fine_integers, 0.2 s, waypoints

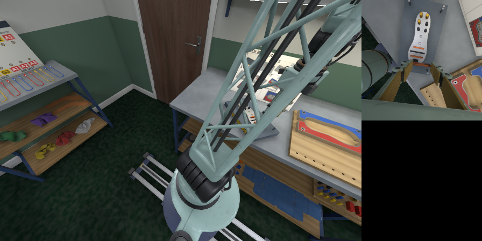R -131 -471 129, -3 0 -100, -61 -79 2, 65. Base. Camera 23 147 595, 36 -52 -77, -83 -56 0
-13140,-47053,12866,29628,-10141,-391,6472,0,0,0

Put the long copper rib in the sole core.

-8837,-47436,9547,29439,-10801,-12,5508,-25,0,-1
